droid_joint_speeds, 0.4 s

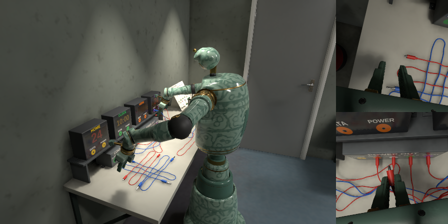R joints 73 41 -76 113 82 -98 88, 513 -147 187, 42 8 -90, 20 -98 0, 11. L joints 74 93 -92 108 89 -53 35, 412 509 137, 38 -1 -92, 0 -100 1, 25. Torso joints 352. Base. Camera -158 1192 753, 38 -86 -34, -92 -39 -2

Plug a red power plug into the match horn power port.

[0.08, -0.40, -0.02, -0.62, -0.06, -0.07, 0.21, 1.00, 0.00, 0.00, 0.00, 0.00, 0.00, 0.00, 0.00, 0.77, 0.000, 0.000, 0.000, 0.000]
